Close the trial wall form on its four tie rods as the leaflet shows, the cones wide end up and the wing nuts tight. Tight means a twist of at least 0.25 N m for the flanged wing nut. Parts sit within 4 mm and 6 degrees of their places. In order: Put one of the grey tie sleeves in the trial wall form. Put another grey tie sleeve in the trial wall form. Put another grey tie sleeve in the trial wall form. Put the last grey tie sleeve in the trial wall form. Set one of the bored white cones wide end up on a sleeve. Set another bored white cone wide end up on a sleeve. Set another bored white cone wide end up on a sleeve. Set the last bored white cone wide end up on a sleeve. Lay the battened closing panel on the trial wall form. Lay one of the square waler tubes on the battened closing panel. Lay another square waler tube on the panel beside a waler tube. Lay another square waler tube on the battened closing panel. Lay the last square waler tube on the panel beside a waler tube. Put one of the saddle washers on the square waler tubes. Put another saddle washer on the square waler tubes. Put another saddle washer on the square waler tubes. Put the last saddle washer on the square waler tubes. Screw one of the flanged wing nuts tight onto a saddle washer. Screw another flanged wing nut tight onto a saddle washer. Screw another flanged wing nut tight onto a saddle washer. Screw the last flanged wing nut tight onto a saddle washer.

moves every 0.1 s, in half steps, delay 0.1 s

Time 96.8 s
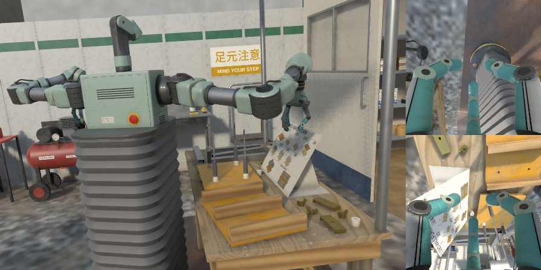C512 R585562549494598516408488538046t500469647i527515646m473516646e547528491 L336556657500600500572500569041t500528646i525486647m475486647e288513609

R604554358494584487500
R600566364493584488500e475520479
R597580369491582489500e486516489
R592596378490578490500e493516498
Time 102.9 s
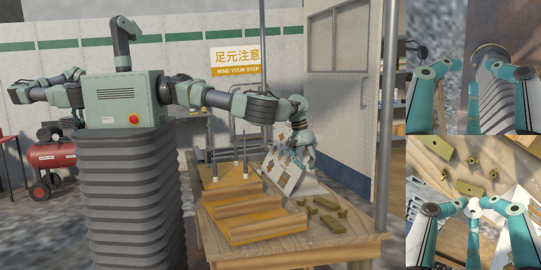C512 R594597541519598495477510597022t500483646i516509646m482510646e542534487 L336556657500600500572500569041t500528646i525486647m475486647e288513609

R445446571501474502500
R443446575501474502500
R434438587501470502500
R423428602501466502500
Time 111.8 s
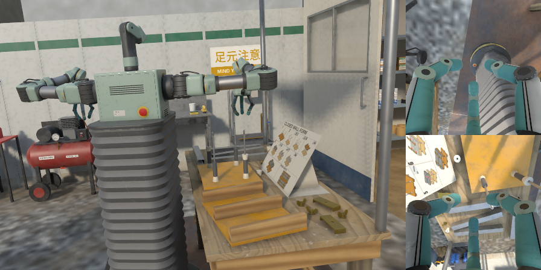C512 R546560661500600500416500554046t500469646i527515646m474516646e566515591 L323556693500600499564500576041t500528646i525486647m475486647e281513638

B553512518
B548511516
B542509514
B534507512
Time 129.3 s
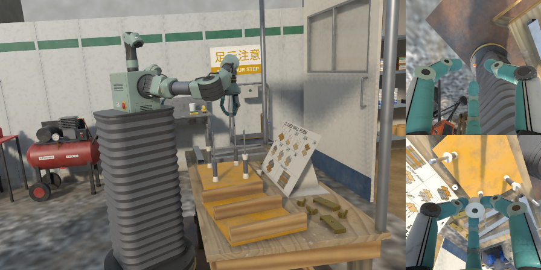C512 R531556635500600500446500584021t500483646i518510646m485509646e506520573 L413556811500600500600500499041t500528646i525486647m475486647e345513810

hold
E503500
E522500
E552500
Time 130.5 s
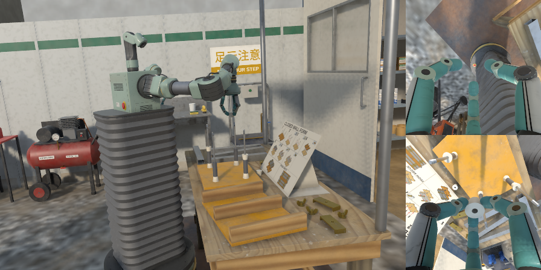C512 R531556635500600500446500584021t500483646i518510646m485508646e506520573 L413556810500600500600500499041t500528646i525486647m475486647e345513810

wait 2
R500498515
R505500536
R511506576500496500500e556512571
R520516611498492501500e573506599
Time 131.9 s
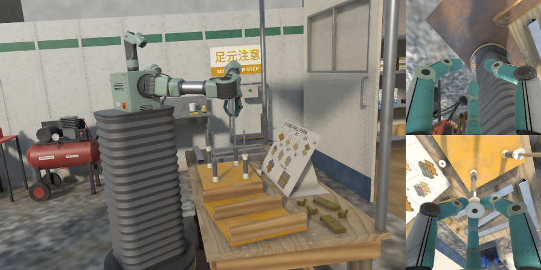C512 R537563666498600498441501580021t500483646i518510646m485508646e523523601 L413556811500600500600500499041t500528646i525486647m475486647e345513810

hold
R500496500
hold
hold
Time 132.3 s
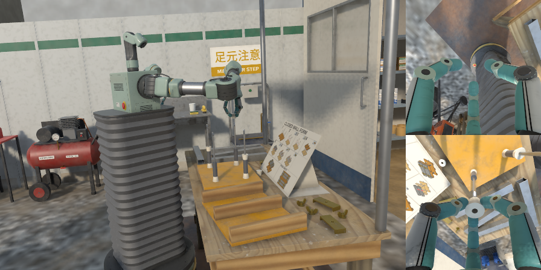C512 R537563666498600498441500580021t500483646i518510646m485508646e523524601 L413556811500600500600500499041t500528646i525486647m475486647e345514810

R497512499501500497500
R497524499503500497500
R500532500
R500530500504500499500
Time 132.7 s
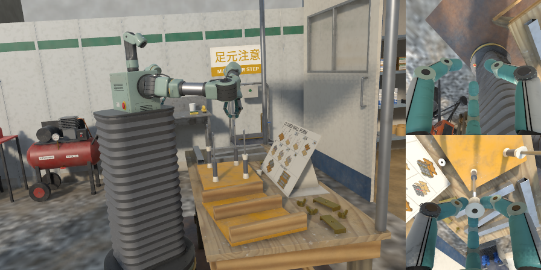C512 R537565667500600499441500580021t500483646i518510646m485508646e523525601 L413556811500600500600500499041t500528646i525486647m475486647e345514810

R499524498i490493495
R497518499
R499510498
Rt501505498i490495496m508498497
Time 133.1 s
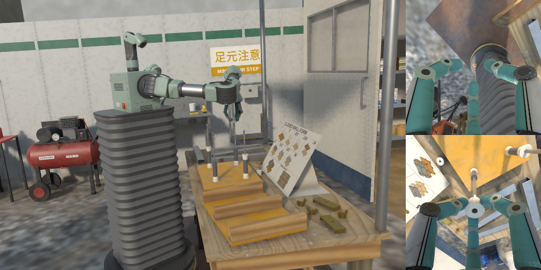C512 R537569667500600500441499580021t500482646i518510646m485508646e522528600 L413556811500600500600500499041t500528646i525486647m475486647e345514810

Rt501504499i492496497m506499498
Ri492495496
hold
hold
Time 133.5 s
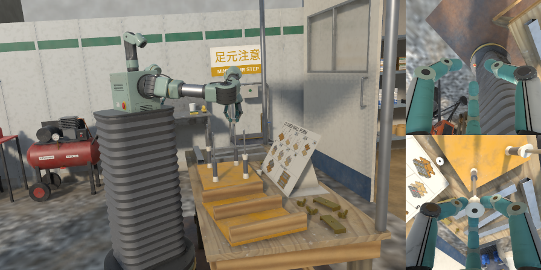C512 R537570667500600500441499580022t500482646i518510646m485509646e522528600 L413556811500600500600500499041t500528646i525486647m475486647e345514810

R497514499
R497530497505500503500t500503498i494497497m504499498
R501548496516500512500t500501499i498499499m501500499
R502560493530500522500t500499500i501500500m499500500
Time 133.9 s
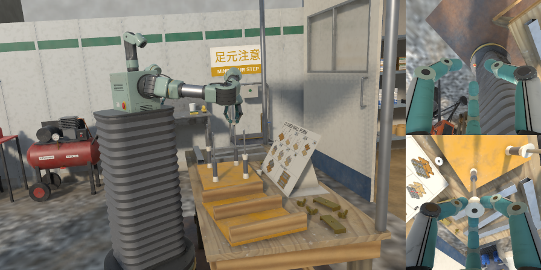C512 R537572667499600501441498580022t500482646i518510646m484509646e522529600 L413556811500600500600500499041t500528646i525486647m475486647e345514810

R505566490543500531500t500498500i502501500m498501500
R505570488549500537500e457554442
R507570487554500538500
R505572490551500536500
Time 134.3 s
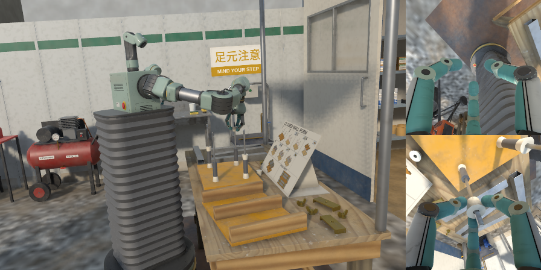C512 R537583666483596522443472577026t500480646i521511646m482510646e517538592 L413556810500600500600500499041t500528646i525486647m475486647e345514810

R505580490542500529500
R502590493529502520500
R501588496
R499580498
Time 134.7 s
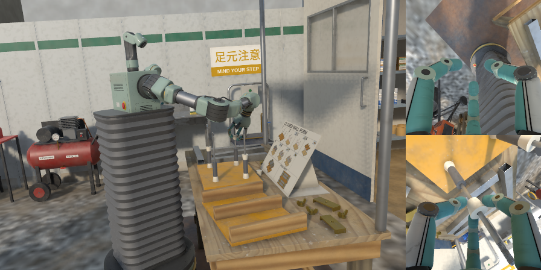C512 R538595666468585542449447568028t500480646i521511646m482510646e511545587 L413556810500600500600500499041t500528646i525486647m475486647e345514810

R499562498i499499500m501500500
R497548499t500494500i503502500m496503500
R497528499t500489500i508505500m492505500
Ri509506500m492504500
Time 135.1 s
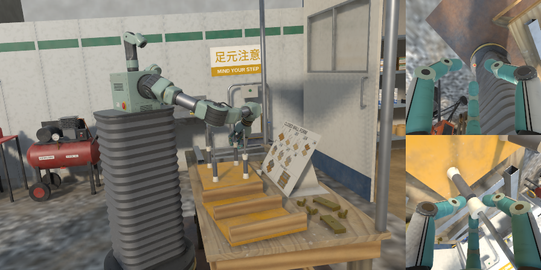C512 R538606666468584544450446568033t500476646i523512646m480512646e510550588 L413556811500600500600500499041t500528646i525486647m475486647e345514810

R497504499i504503500
Ri499500500
hold
hold
R507486487
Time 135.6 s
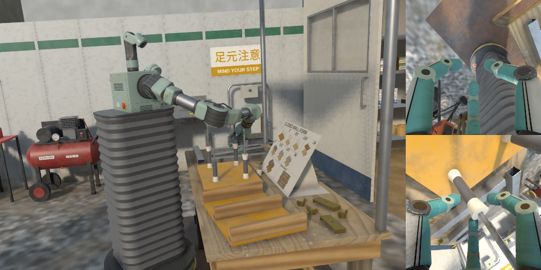C512 R538607666468584544450446568046t500469646i527516646m474515646e509551588 L413556810500600500600500499041t500528646i525486647m475486647e345514810

R516474476
R534452454
R546436439502498499500t500503500i497499500m503498500
R565434440499492498500t500504500i497498500
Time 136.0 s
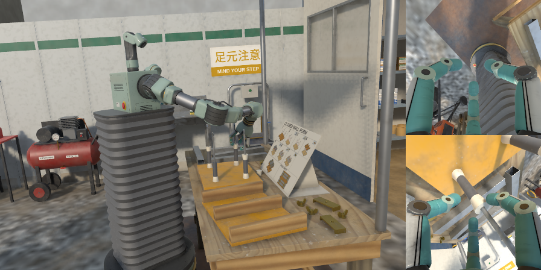C512 R541603662468584544450446568046t500469646i527515646m474515646e510549587 L413556811500600500600500499041t500528646i525486647m475486647e345514810

R577438453499480498500i497498500
R588446472494456494500i497498500m504498499
R592448486491430490500i499499500m501500500
R588444493489406487500t500502499i497499499m503498499
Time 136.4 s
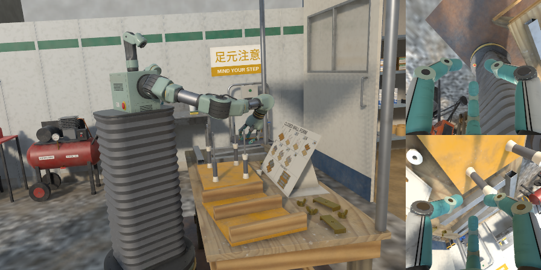C512 R553594654464585538441447561037t500473646i523513646m477513646e514542590 L413556810500600500600500499041t500528646i525486647m475486647e345514810

R582440493490392482500t500501501i500500501m499500501
R572442488492386480500t500502499i497499499m503499499
R563452480493382477500t500500501i501501501m499501501
R547478475497382476500
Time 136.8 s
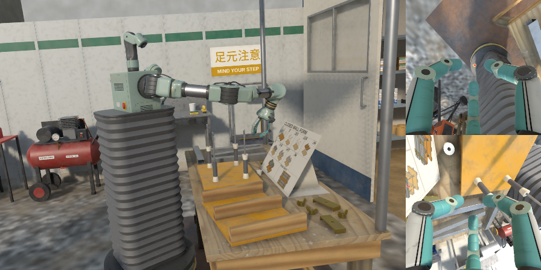C512 R566587653457590512413456522034t500475646i521513646m479512646e526530612 L413556811499600500600501499041t500528646i525486647m475486647e345514810

R530510474501380477500t500499501
R512540477504380478500i501500500
R498560482508380479500
R489570485510382480500
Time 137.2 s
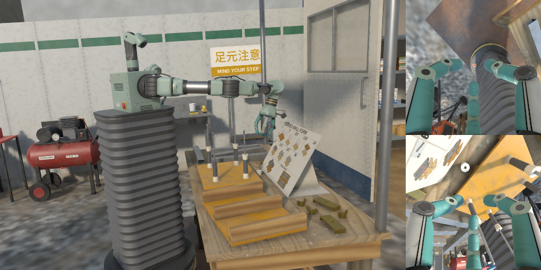C512 R571589648469594488413467464036t500474647i523513647m478513647e529524620 L413556811500600500600500499041t500528646i525486647m475486647e344514810

R483574486515382483500
R481574487517382486500
R480574490520382490500
R480578490520382492500
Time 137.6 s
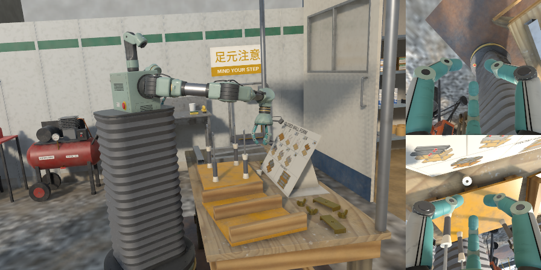C512 R570600646488598481450478416037t500474647i523513646m478513647e526528611 L413556810500600500600500499041t500528646i525486647m475486647e345514810

R480580490522382495500
R480582490522386497500
R480584490521390502500
R481582491520402502500
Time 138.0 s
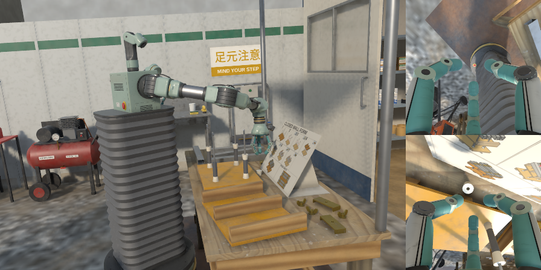C512 R567613645500599489509489401037t500474647i523513646m478513647e522533602 L413556810500600500600500499041t500528646i525486647m475486647e345514810

R481580491516414505500
R483570493512434505500
R487558493508452504500
R491538497505470503500
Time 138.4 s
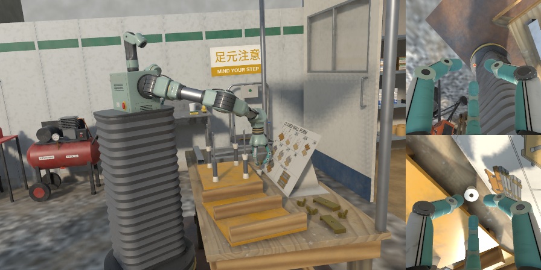C512 R565626644500600498552498414037t500474647i523513646m478513647e520538598 L413556810500600500600500499041t500528646i525486647m475486647e345514810

R495520497
hold
hold
R497498499
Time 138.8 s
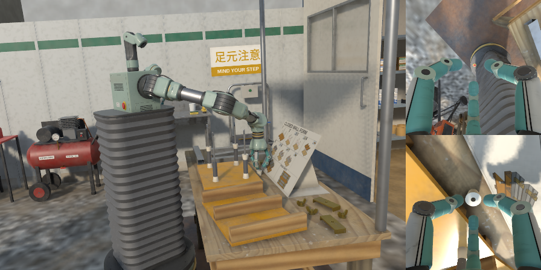C512 R564630644500600500560500420037t500474647i523513646m478513647e519540599 L413556810500600500600500499041t500528646i525486647m475486647e345514810

hold
R497498499
R497508499501500491500
R496520499502500480500
R494534500504500478500
R496542501t500503500i498499500m503498500
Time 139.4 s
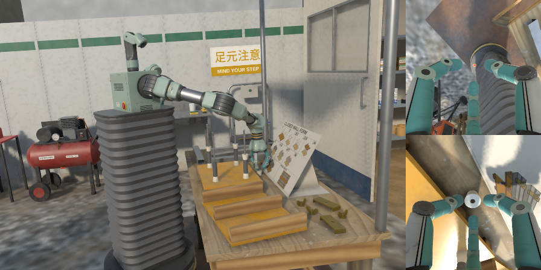C512 R564632644505600500560497420037t500474647i523513646m478513647e519541598 L413556811500600500600500499041t500528646i525486647m475486647e345514810

R499536503t500506500i496498500m505497500
Ri496498500
Rt500506500i496498500m505497500
Rt500506500i496498500m505497500
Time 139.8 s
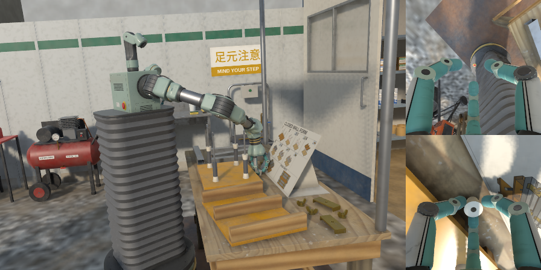C512 R564637644510600501560495420027t500479647i520511647m482511647e517544597 L413556810500600500600500499041t500528646i525486647m475486647e345514810

Rt500501500i496498500m501499500
Rt500503498i497498498m504497497
Rt500506497i493495496m509495495
Rt500510495i489494494m513493493
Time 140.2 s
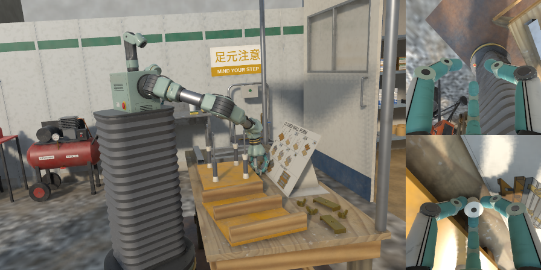C512 R564637644510600501560495420024t500481647i518510647m483510647e517544597 L413556810500600500600500499041t500528646i525486647m475486647e345514810

Rm512493494
Rt500509496
hold
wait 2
R503482497500502500500
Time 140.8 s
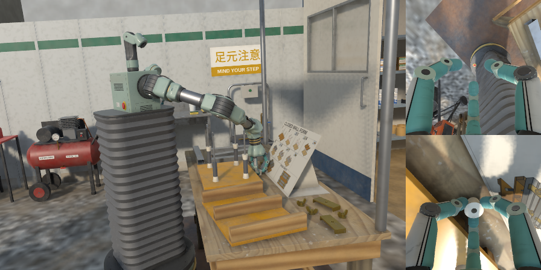C512 R564637644510600501560495420022t500482646i517510646m484510646e517544597 L413556810500600500600500499041t500528646i525486647m475486647e345514810

R508462498500504500500
R515428495500510500500
R517398495501518502500
R518366492501530504500
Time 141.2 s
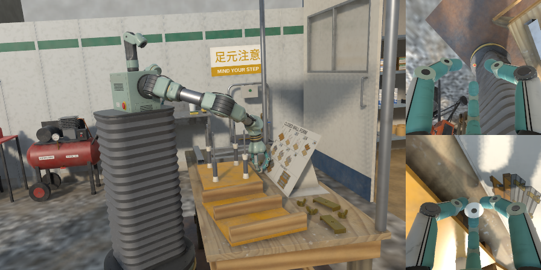C512 R565632644510600501557495418022t500482646i517510646m484510646e518542596 L413556810500600500600500499041t500528646i525486647m475486647e345514810

R512342490499542504500
R502328487500552506500
R489320487500560506500
R476320484502564506500
